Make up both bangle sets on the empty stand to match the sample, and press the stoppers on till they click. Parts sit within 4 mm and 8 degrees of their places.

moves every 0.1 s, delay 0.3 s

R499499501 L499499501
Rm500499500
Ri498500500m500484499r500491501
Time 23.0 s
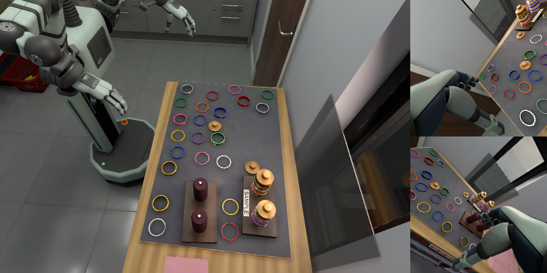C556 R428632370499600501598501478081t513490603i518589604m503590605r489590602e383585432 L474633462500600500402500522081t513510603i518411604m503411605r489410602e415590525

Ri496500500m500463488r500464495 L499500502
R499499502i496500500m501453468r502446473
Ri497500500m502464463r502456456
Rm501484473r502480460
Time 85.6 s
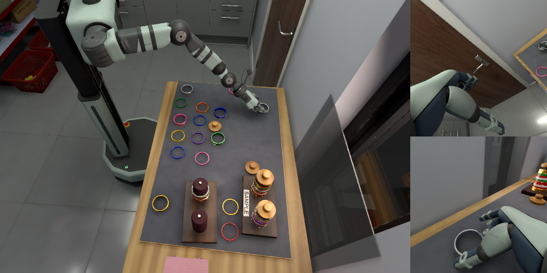C556 R565711440570568522530500405058t513492604i513587604m505537562r492534556e473631461 L497614513500600500402500482081t513510603i518411604m503411605r489410602e419571548

hold
hold
hold
hold
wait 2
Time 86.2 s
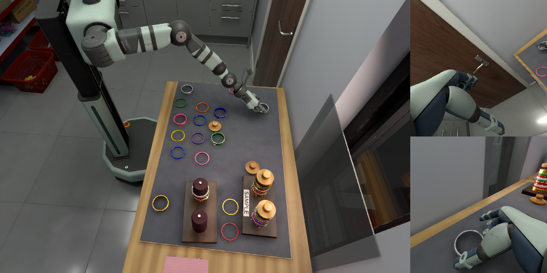C556 R566711439570568522530500405058t513492604i513587604m505537562r492534556e473632461 L497614513500600500402500482081t513510603i518411604m503411605r489410602e419571548

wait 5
R498512502t500502501i500497501e500516503
R499523504t500507501i500493501
R499520504t500511501i500490501
Rt500512500i500489500
Rt500510500i500490500
Rt499500500i500499500
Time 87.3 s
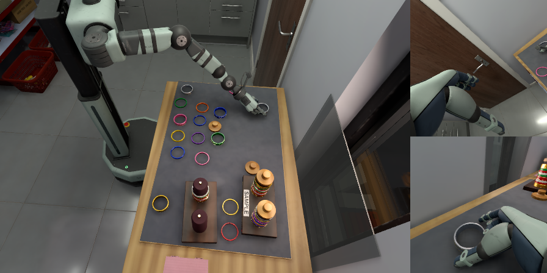C556 R566717440570568522530500405051t513496605i513582606m505537562r492534556e473637462 L497614513500600500402500482081t513510603i518411604m503411605r489410602e419571548

Rt500505500i500494500m500500499r500500499
Rt500510500i500490500m500500497r500500497
Rt501512499i501488499
R498497500t501512499m500500497
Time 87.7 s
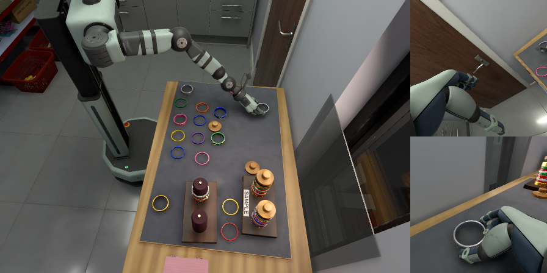C556 R566717440570568522530500405039t513504605i513574606m505537562r492534556e473639462 L497614513500600500402500482081t513510603i518411604m503411605r489410602e419571548

R497488498t500512499i501489499m500500497r500500498
R496477495t500512499i501488499r500500498
R488473482m500500497r500500498
R480474467
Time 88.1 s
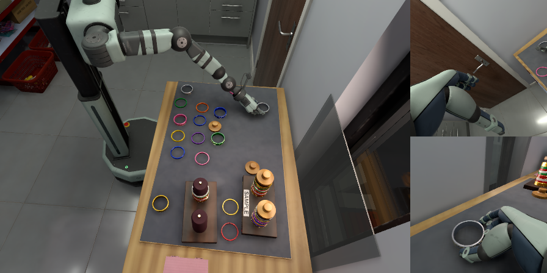C556 R565717440570568522530500405035t513507604i513571605m505537558r492534553e473638462 L498614513500600500402500482081t513510603i518411604m503411605r489410602e419571548

R475478456m500500498r500500498
R473482453m500500498
R472484453e498477482
R472483452m500501498r500501498
